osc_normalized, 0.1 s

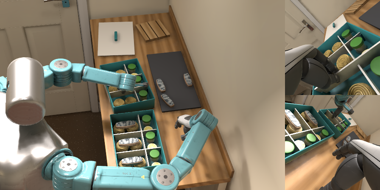R 584 -299 117, 0 0 -100, 36 93 0, 96, tips 15 -11 123, 21 105 124, 4 105 125. L 623 114 58, 8 13 -99, -39 -91 -16, 0, tips 14 -40 124, 21 -51 125, 3 -53 125. Base. Camera -252 -900 1386, 49 50 -71, 71 -70 0

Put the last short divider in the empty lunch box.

[0.000, 0.000, 0.000, 0.000, 0.000, 0.000, -1.00, 0.000, 0.000, 0.000, 0.000, 0.000, 0.000, 0.000, 0.000, 0.000, 0.000, -0.004, -0.011, 0.000, 0.000, 0.000, 0.99, 0.000, 0.000, 0.000, 0.000, 0.000, 0.000, 0.000, 0.000, 0.000, 0.000, 0.000, 0.000]
